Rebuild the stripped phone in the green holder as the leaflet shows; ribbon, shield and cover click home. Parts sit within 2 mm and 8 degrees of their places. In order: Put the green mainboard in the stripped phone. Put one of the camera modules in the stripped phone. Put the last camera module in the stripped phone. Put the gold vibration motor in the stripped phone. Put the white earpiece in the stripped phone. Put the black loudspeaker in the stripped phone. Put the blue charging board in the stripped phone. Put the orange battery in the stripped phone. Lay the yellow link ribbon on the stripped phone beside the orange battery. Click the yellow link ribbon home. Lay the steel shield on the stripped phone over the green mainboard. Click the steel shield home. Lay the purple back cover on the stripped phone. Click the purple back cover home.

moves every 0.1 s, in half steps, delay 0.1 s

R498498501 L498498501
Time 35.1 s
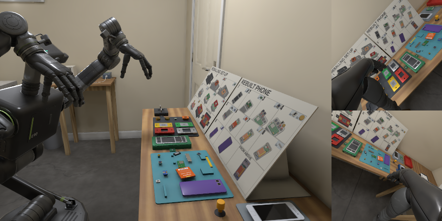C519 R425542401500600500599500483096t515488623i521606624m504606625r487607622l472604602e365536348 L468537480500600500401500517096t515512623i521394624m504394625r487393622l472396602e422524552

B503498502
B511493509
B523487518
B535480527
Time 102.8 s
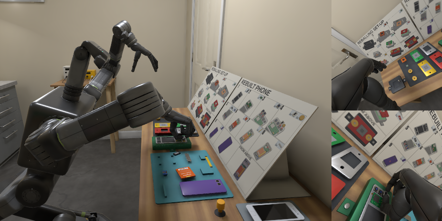C519 R521598449517598487598484508002t518534606i519557608m506544565r490541558l479541552e485538375 L474537529500600500401500487096t515512623i521394624m504394625r487393622l472396602e418541575

R497504499500498500500
R496502502
R496500502502498504500
R496500500506500506500
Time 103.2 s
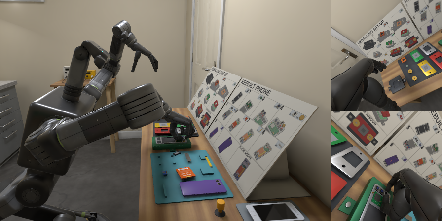C519 R521599449517598487598484509001t517534606i519557608m506544565r490541558l479541552e485539375 L474537529500600500401500487096t515512623i521394624m504394625r487393622l472396602e418541575

R499500498513500516500
R500502496522498527500
R502500495522498527500
hold
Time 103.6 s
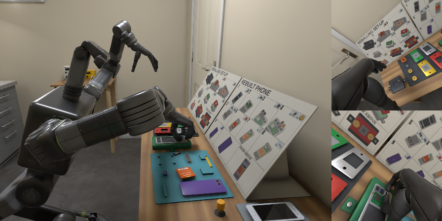C519 R520600449504600497600496509001t517534606i519557608m506544565r490541558l479541552e486541371 L474537529500600500401500487096t515512623i521394624m504394625r487393622l472396602e418541575

R499498498
hold
hold
hold
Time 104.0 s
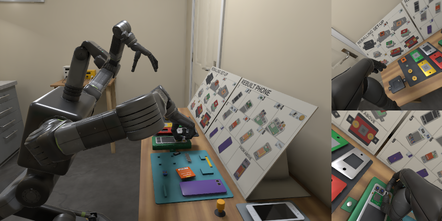C519 R520600450500600500600500509001t517534606i519557608m506544565r490541558l479541552e486543368 L474537529500600500401500487096t515512623i521394624m504394625r487393622l472396602e418541575

hold
R498498496
hold
R498500496
hold
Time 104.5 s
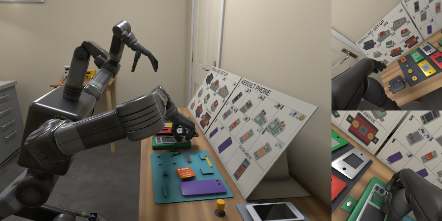C519 R520600449500600500600500509001t518534606i519557608m506544565r490541558l479541552e486543368 L474537529500600500401500487096t515512623i521394624m504394625r487393622l472396602e418541575

hold
Rt500502499i500497499r500501500
Rt500501500i500499500
R499498498t500499500i500501500r500499500
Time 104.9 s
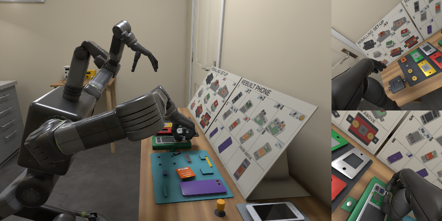C519 R520600449500600500600500509001t518534606i519557608m506544565r490542558l479541552e486543368 L474537529500600500401500487096t515512623i521394624m504394625r487393622l472396602e418541575

Rt500498500i500502500r500499500
Rt500497500i500503500
Rt500496501i500503500
Rt500496501i500504500
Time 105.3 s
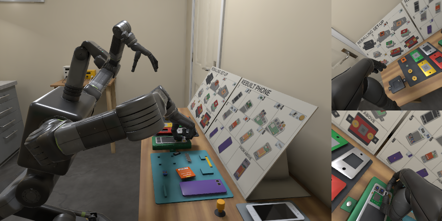C519 R520600449500600500600500509004t518532606i519559608m506544565r490541558l479541552e486543368 L474537529500600500401500487096t515512623i521394624m504394625r487393622l472396602e418541575

Rt500496500
Rt500497500i500501500
R498496496
R498492496
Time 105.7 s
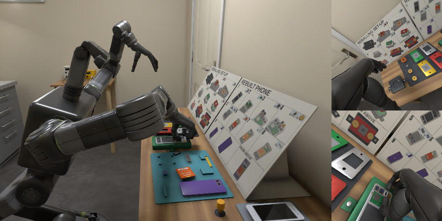C519 R520600449500600500600500509010t518528606i519562608m506544565r490541558l479541552e486543368 L474537529500600500401500487096t515512623i521394624m504394625r487393622l472396602e418541575

R498482496i500501500m500500501
R497472495500504500500t500502500i499501500m500499505r500500503l500499502
R492464486500518500500m500500506r500499504l501497503
R487466475500536500500t500502500i499501500m500500506l500499505
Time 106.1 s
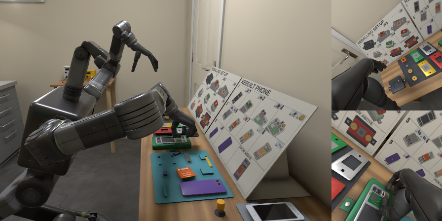C519 R520596449500600500600500507009t518529606i518563608m506544567r490541559l478540553e485542368 L474537529500600500401500487096t515512623i521394624m504394625r487393622l472396602e418541575

R482478462500554500500m500500505r500498503l500499504
R477490453500566500500r500500502e493474515
R476498447500572500500r500500502e494478519
R476498447500574500500m500500501r500500502l501500502e492474518
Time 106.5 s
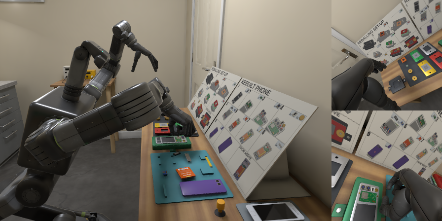C519 R517593441500600500595500470008t518530606i518564608m506543573r490539563l478539558e483537370 L474537529500600500401500487096t515512623i521394624m504394625r487393622l472396602e418541575

R476500447500574500500m500500501r500500502e487468523
R478504451500570500500e483462523
R481522460498556501500r500501501e487470523
R486538471498540501500r500501501e499490514
